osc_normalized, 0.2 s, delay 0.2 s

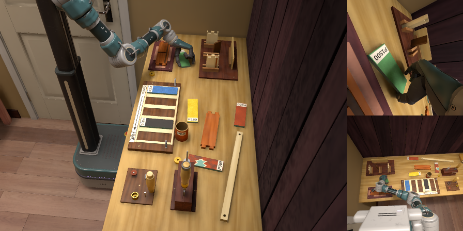R 507 91 14, 18 -47 -87, 94 34 1, 39, tips 14 9 124, 15 83 126, 6 43 74, -10 40 66, -21 39 60. Base. Camera 549 -1275 1094, -5 67 -74, 100 8 0

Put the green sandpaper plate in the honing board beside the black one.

[0.002, 0.002, 0.000, 0.000, 0.000, 0.000, 0.24, 0.000, 0.000, 0.000, 0.000, 0.000, 0.000, 0.000, 0.000, 0.000, 0.000, 0.000, 0.000, 0.000, 0.000, 0.000, 0.000, 0.000, 0.000]
